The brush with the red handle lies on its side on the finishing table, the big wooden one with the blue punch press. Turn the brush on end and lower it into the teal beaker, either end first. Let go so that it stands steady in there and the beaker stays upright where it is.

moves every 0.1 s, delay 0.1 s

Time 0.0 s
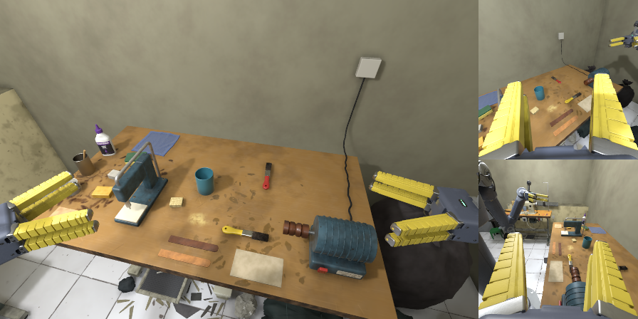C541 R565593322403507523523508597110e624645243 L421590324574507567568495427110e385655234

hold
R499501502500501499500
R498504506499502498500
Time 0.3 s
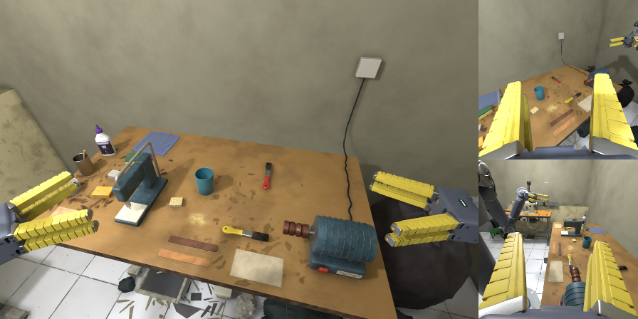C541 R565593323403508523524508597110e624645243 L421590324574507567568495427110e385655234

R495508513497504497500
R491512521495506495500
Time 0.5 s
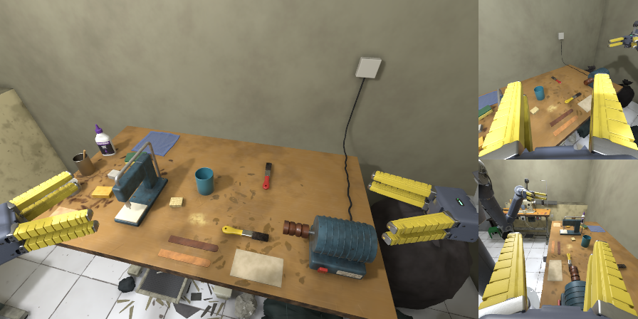C541 R564595325404510525526509596110e624644244 L421590324574507567568495427110e385655234

R487517530494509492500
R485522538492513490500e498497519
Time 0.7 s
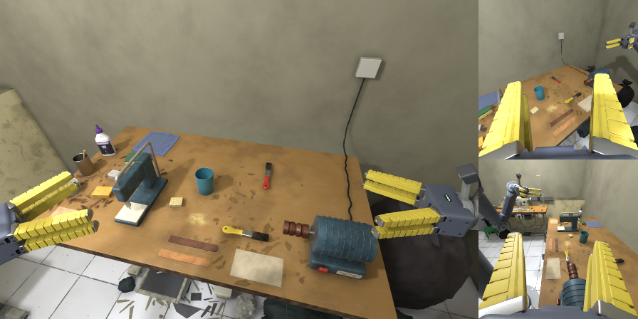C541 R562598331406516530532512594110e624643247 L421590324574507567568495427110e385655234

R483527544491515489500e496498524
R481529548490516488500e495497529
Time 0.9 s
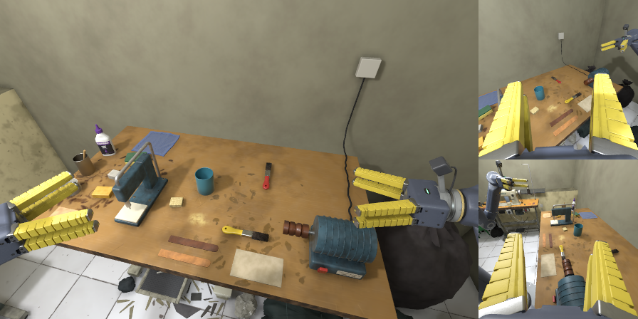C541 R558604340411525538543515589110e624643252 L421590324574507567568495427110e385655234

R481530549489517487500e493496533
R481531549488519487500e489496537
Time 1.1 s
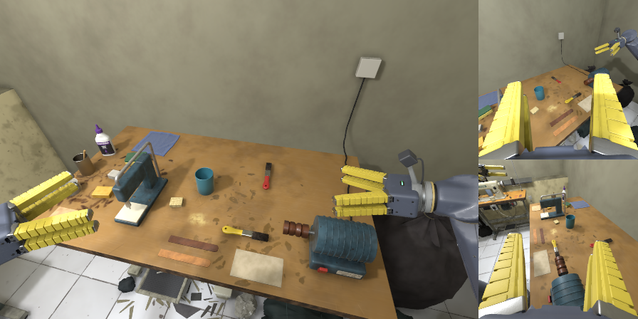C541 R553612353421539547557518580110e622642259 L421590324574507567568495427110e385655234

R481531548488519488500e486495539
R482531547488519488493e482495541
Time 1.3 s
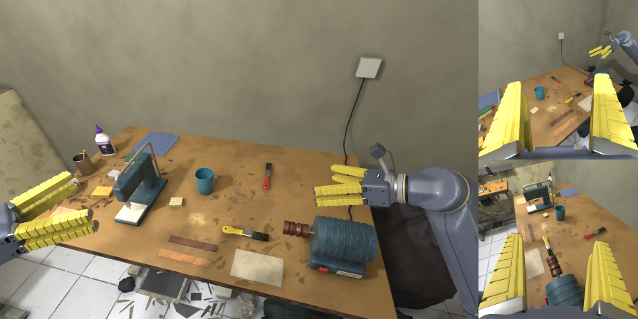C541 R550617361429547552566519573110e619641267 L421590324574507567568495427110e385655234

R482532547487520489500
R481532547487520489485e481488545
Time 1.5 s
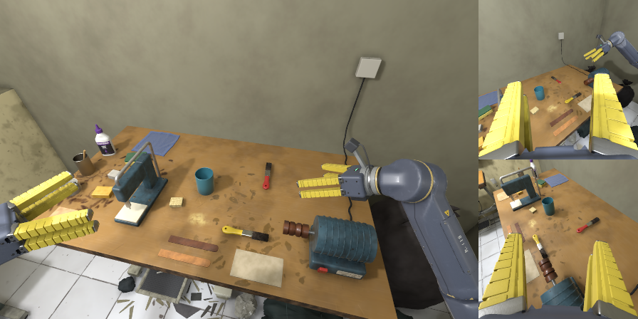C541 R545625373443560556579520558110e615640276 L421590324574507567568495427110e385655234

R483530543489519490500e490480543
R485527538491517492500e495476538
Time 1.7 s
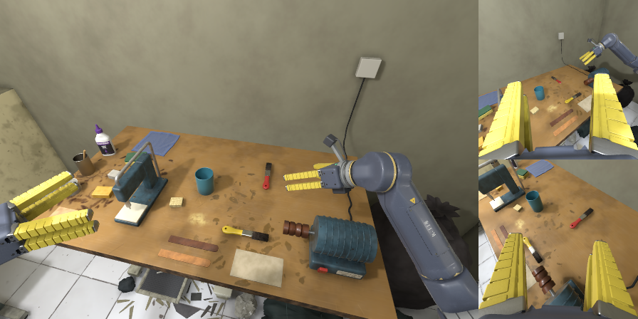C541 R542630380452566558585519549100e612636285 L421590324574507567568495427110e385655234

R487525533493515493488e505466538
R487524531494514494500e514452541
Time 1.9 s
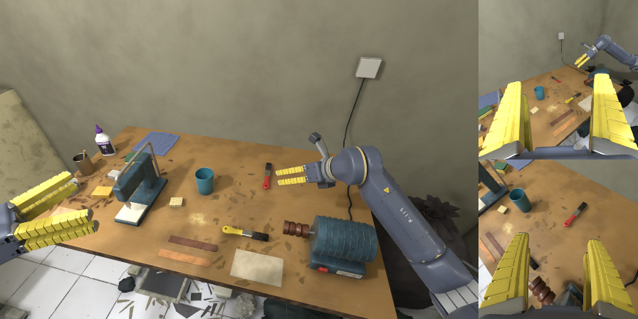C541 R538637389464573559592516536088e612630293 L421590324574507567568495427110e385655234

R489524530496514494500e514443543
R490524529497514494492e505442544
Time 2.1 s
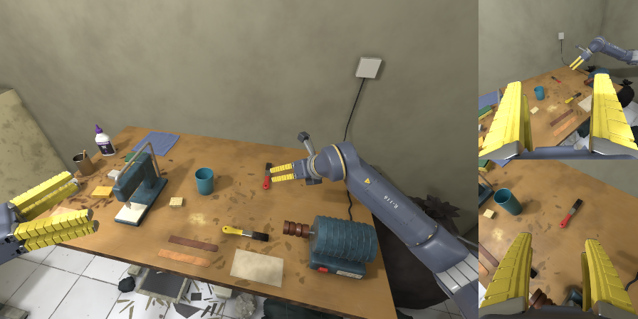C541 R536642395474576560596513526086e615618302 L421590324574507567568495427110e385655234

R490524528498513495500e496443543
R491523527500512496500e488444542
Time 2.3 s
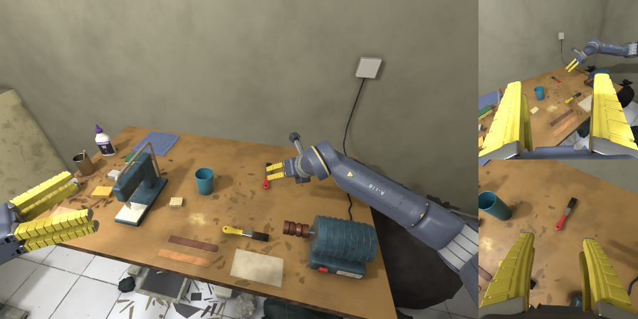C541 R534646400480577561598510519081e614607311 L421590324574507567568495427110e385655234

R491522526501512496500e479447540
R490522526501512496492e469450539
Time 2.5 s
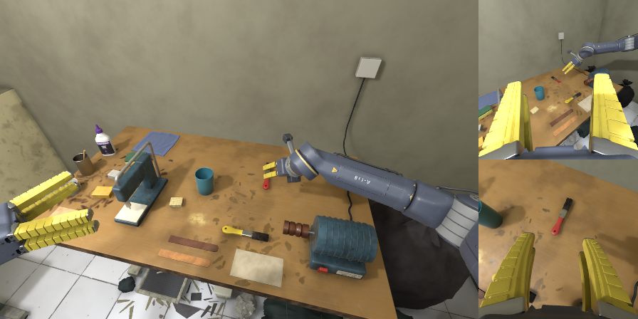C541 R532651405488577563599507510081e610596320 L421590324574507567568495427110e385655234

R491522525503512496500e460452537
R492522524504513496500e453458533
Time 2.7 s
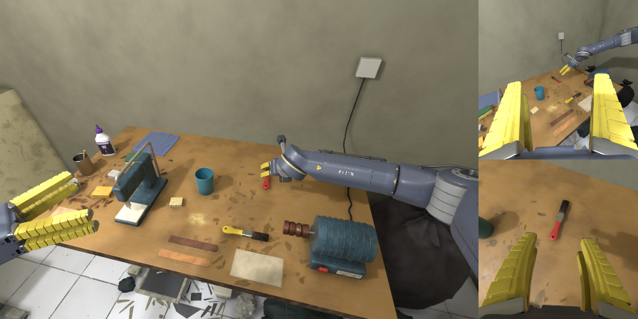C541 R529657412498575566600504499074e602586328 L421590324574507567568495427110e385655234

R492521523505513496491e448469528
R491521522506512497500e446480522
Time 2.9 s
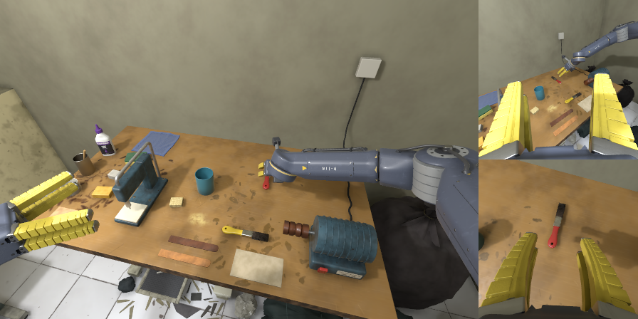C541 R528661417506572569599501490066e591579334 L421590324574507567568495427110e385655234

R493517518505510498500e454490515
R495512512504507498500e468497508
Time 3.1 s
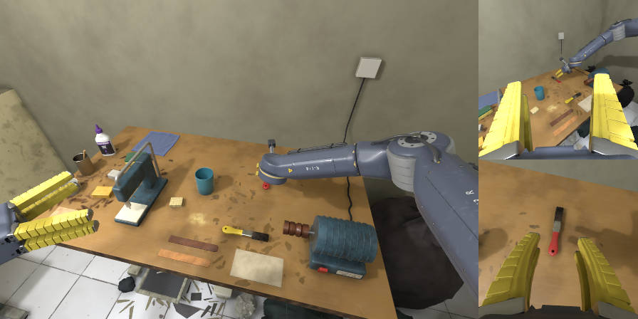C541 R526664421511569571599501484066e581577337 L421590324574507567568495427110e385655234

R498506505e482500504
R499503501e493500501
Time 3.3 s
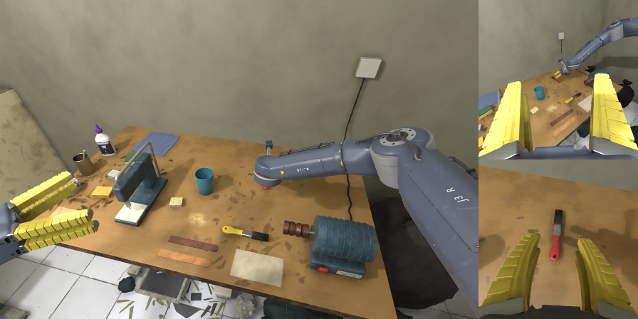C541 R526665422513568572598500482066e577577338 L420590324574507567568495427110e385655234

hold
R499501499500500500500
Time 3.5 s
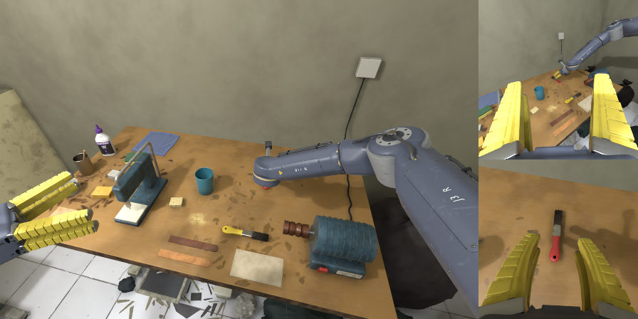C541 R526665422513568572598500482066e576576338 L420590324574507567568495427110e385655234

hold
hold
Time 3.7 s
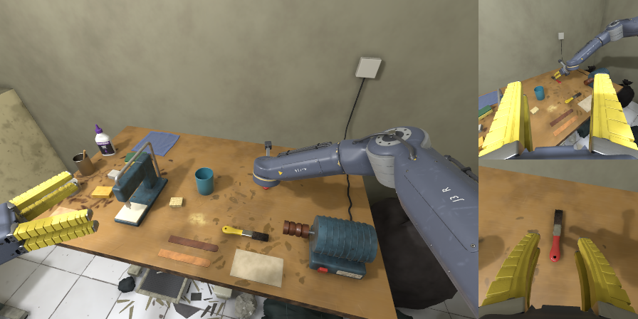C541 R526666422513568572598500482066e576577338 L420590324574507567568495427110e385655234

hold
R500504501
R501509503500501500495
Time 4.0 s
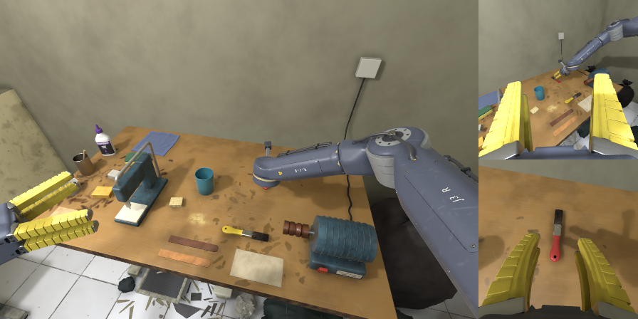C541 R526666422513568572598500482066e576577338 L420590324574507567568495427110e385655234

R501518505
R501524507500500500489
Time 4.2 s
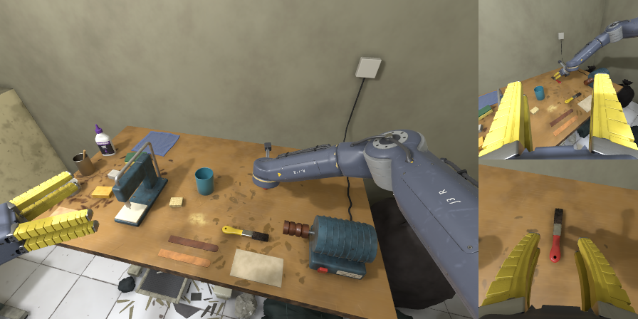C541 R526669423514568572598500481065e575580338 L421590324574507567568495427110e385655234

R501529508500500500500
R501528509501500500491
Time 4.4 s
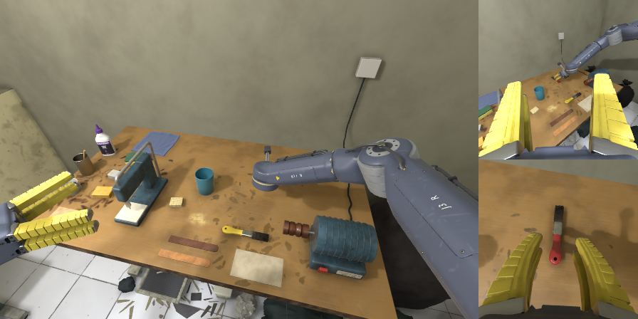C541 R526676425514569571598500481056e572586337 L421590324574507567568495427110e385655234

R501524507
R502518505500500500500e490514497
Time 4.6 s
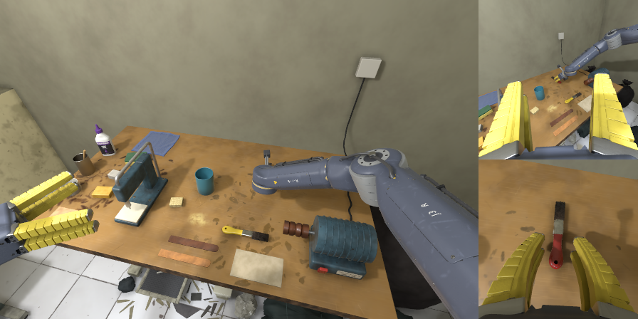C541 R527681426514568572598500481050e570591336 L421590324574507567568495427110e385655234

R501511503e492507499
R499506502
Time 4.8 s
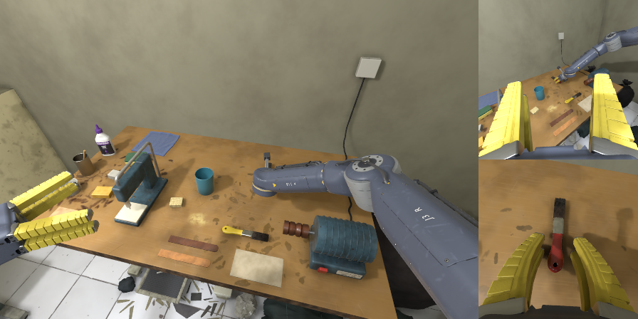C541 R527684427514568572598500481050e568592335 L421590324574507567568495427110e385655234

R500503501
R501502501500500500497
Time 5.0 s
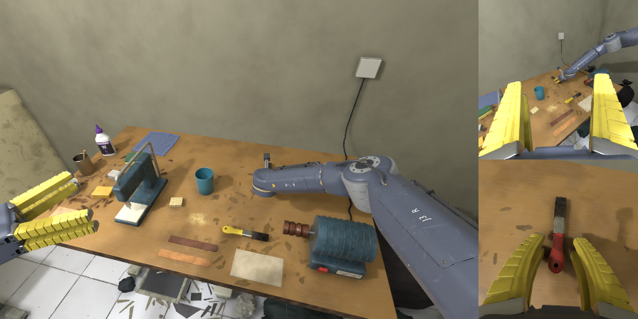C541 R527684427514568572598500481050e568593335 L420590324574507567568495427110e385655234

R501502500500500500496
R501502500500501500509
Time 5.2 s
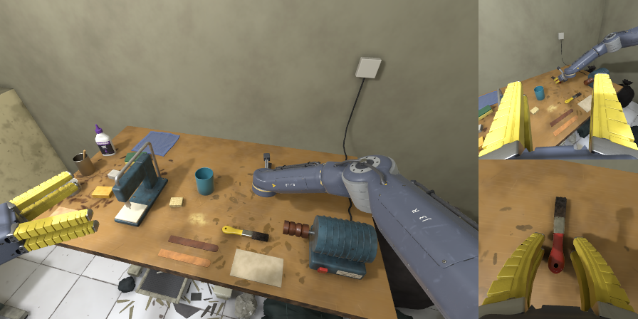C541 R527684427514568572598500481050e568593335 L421590324574507567568495427110e385655234

hold
R500502500500500500500
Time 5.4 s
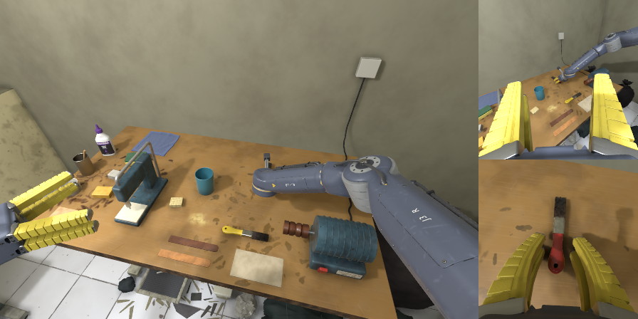C541 R527684427514568571598500481048e568593335 L420590324574507567568495427110e385655234

hold
hold
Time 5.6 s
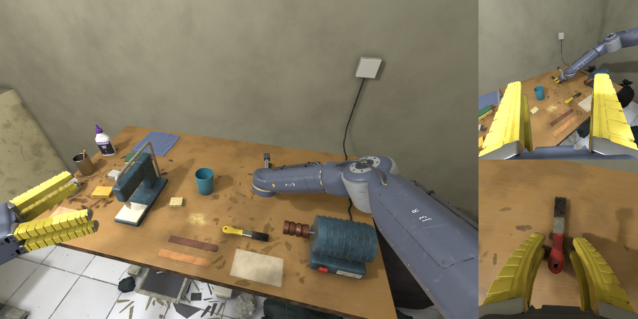C541 R527684427514568572598500481050e568593335 L421590324574507567568495427110e385655234

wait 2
R500501500500500500490
R500501500500500500490
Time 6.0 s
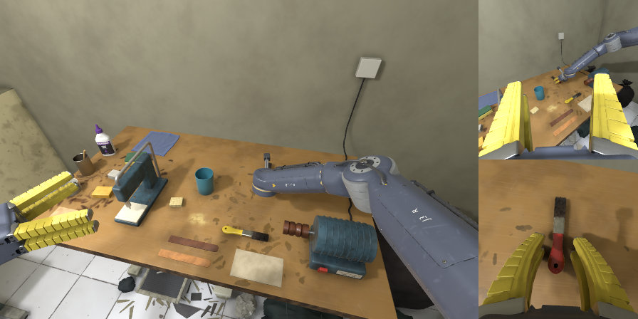C541 R527684427514568572598500481050e568593335 L421590324574507567568495427110e385655234

R500501500500500500490
R500502500
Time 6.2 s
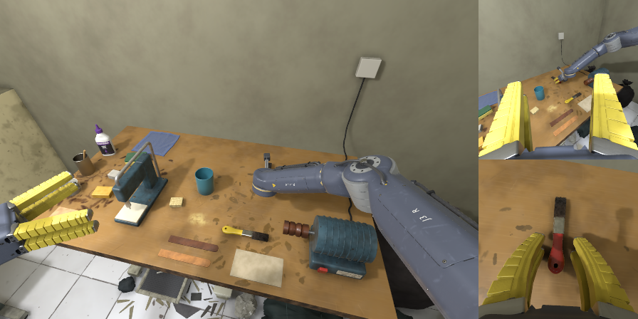C541 R527684427514568572598500481048e568593335 L421590324574507567568495427110e385655234

R500502500500500500490
R500503500500500500490
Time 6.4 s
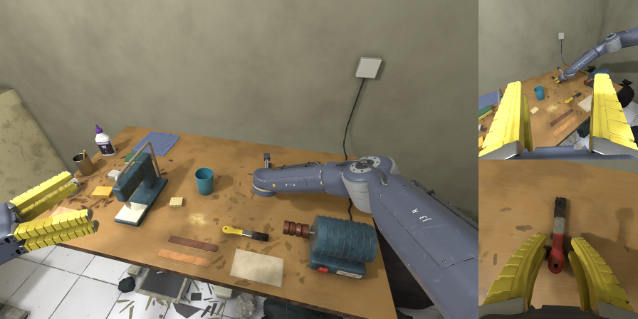C541 R527684427514568572598500481042e568593335 L421590324574507567568495427110e385655234

R500503500500500500490
R500503500500500500490
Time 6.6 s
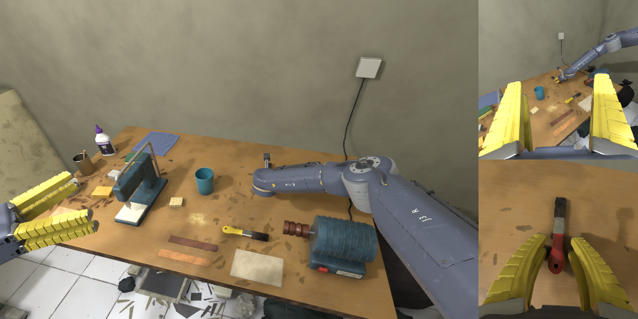C541 R527684427514568572598500481034e568593335 L421590324574507567568495427110e385655234

R501503499500500500465
hold
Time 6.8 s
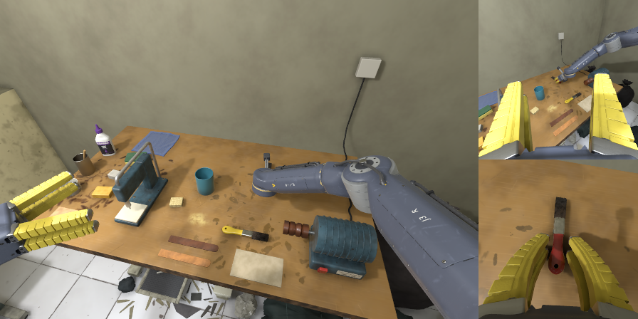C541 R527684427514568572598500481027e568593335 L421590324574507567568495427110e385655234

hold
hold
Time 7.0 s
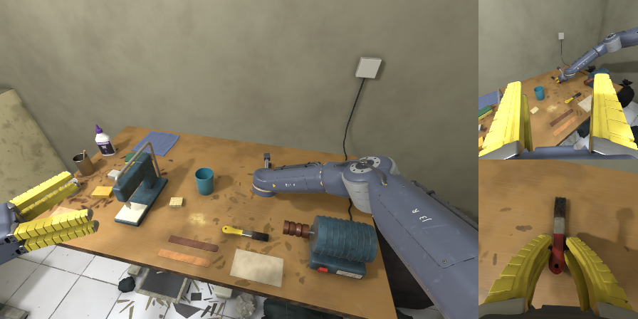C541 R527684427514568572598500481023e568593335 L421590324574507567568495427110e385655234

R500498499
R499492499500501502500
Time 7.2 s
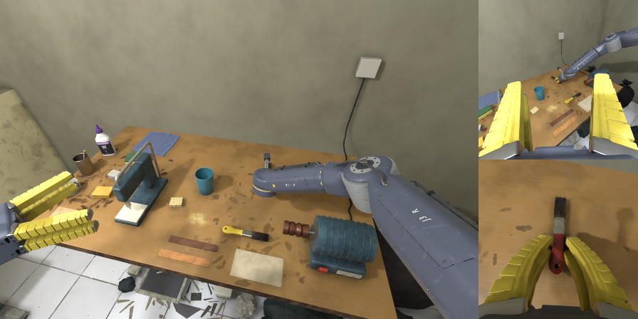C541 R527684427514568572598500481023e568593335 L421590324574507567568495427110e385655234

R498483499501501505500
R497476499501501508500
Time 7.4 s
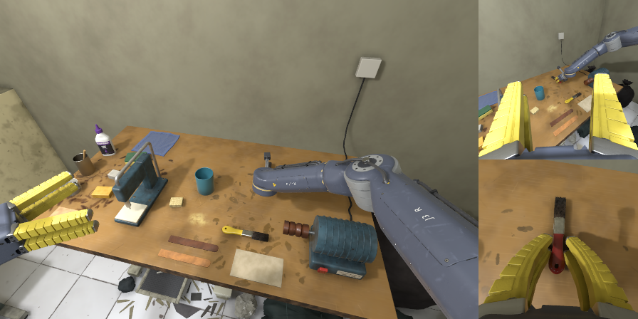C541 R526681427512568572598503480023e571591336 L421590324574507567568495427110e385655234

R493468498501502512500e522477503
R490461497502503516500e525473503
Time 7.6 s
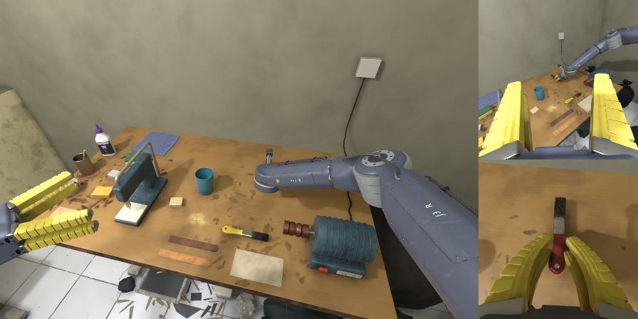C541 R525674426508569572597512479023e575586336 L420590324574507567568495427110e385655234

R486457495501504521500e529476500
R482456494499504525500e532484496
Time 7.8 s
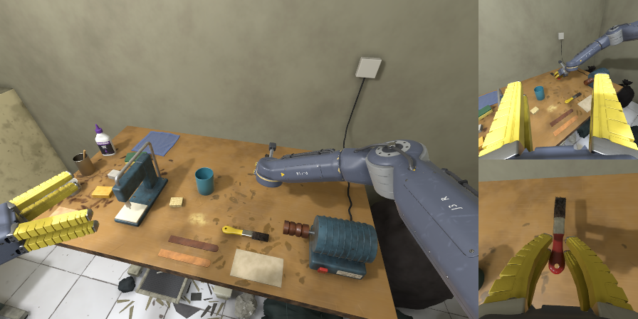C541 R522665425500568573594526476023e581581336 L420590324574507567568495427110e385655234

R479456493497504527500e530489494
R477458492495504528500e527493493
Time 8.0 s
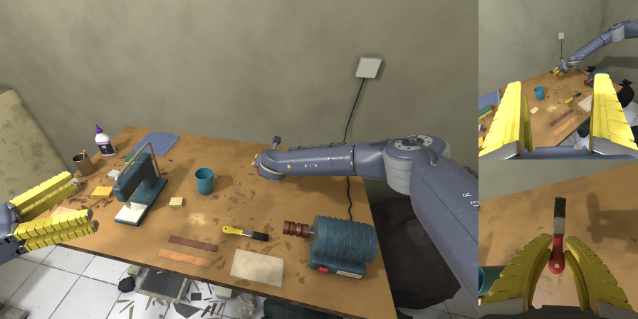C541 R518656424489569572586543472023e587578335 L420590324574507567568495426110e385655234

R475461491491505529500e522496493
R474463490489505530500e518499494
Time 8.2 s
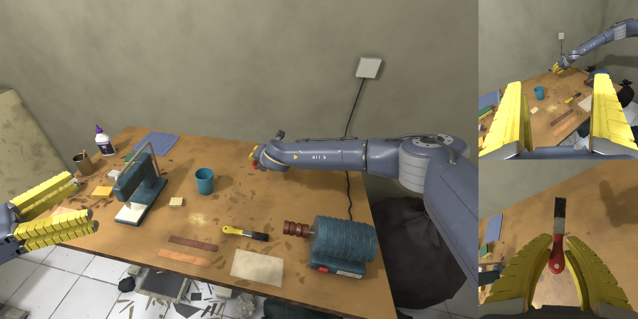C541 R513648422477569568574558466023e592577334 L420590324574507567568495426110e385655234

R473466490487506530500e514501495
R472469489485506530500e509504496
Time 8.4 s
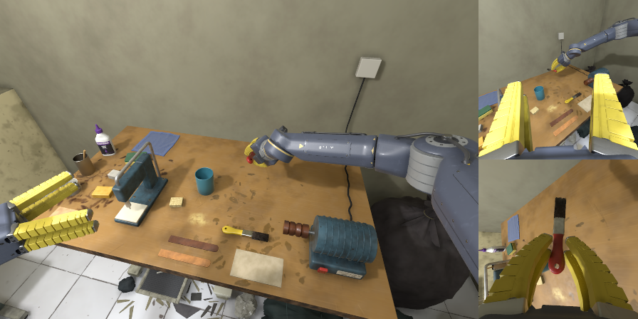C541 R507640420465569563559569457023e595577333 L420590324574507567568495426110e385655234

R469473489483505529500
R468477488481505527500
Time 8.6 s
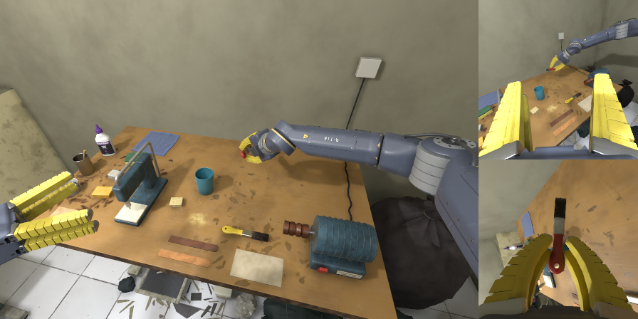C541 R501634417453568557542573447023e596578332 L421590324574507567568495427110e385655234

R467484487479505525500
R467488487477504523500
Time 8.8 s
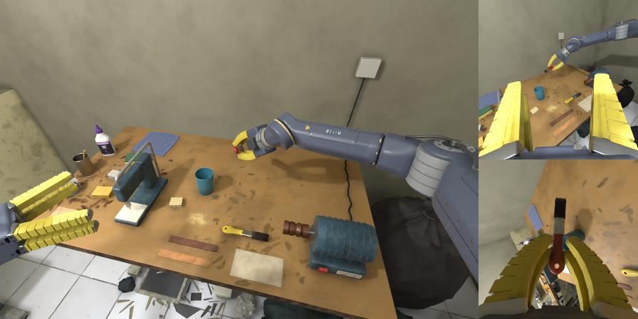C541 R494630415443566548526570434023e595580332 L421590324574507567568495427110e385655234

R469493487475504520500
R472496488475503517500
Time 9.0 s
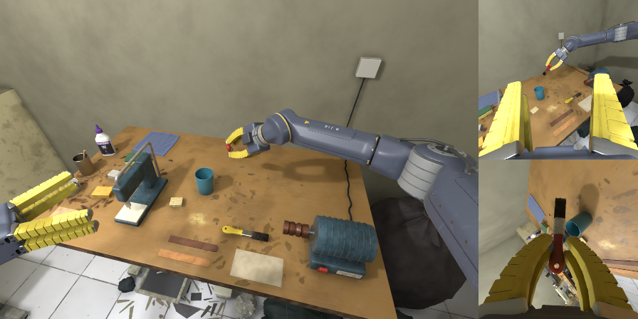C541 R487629412434565538514560421023e591583333 L421590324574507567568495427110e385655234

R476499490478502514500
R481500492481502511500
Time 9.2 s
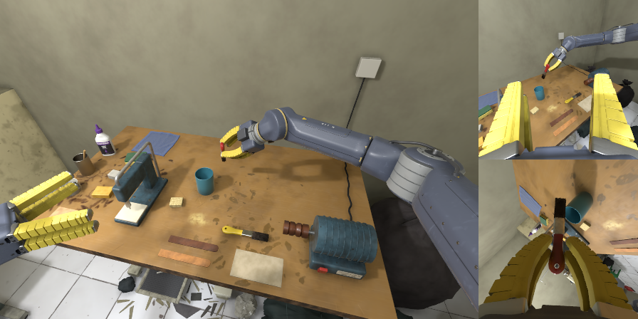C541 R482628410428563528507547412023e587586333 L421590324574507567568495427110e385655234

R487501495487501507500
R492501496492501504500
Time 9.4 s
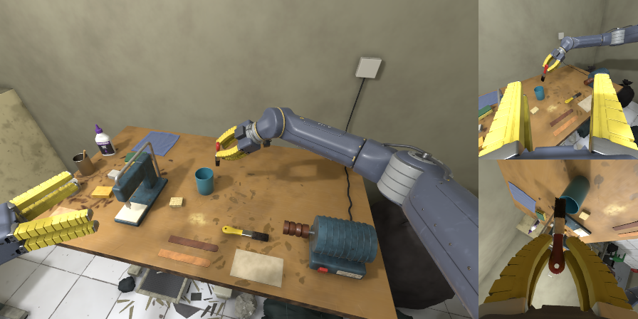C541 R479628408425562522504537407023e584588334 L421590324574507567568495427110e385655234

hold
R500500500499500500500
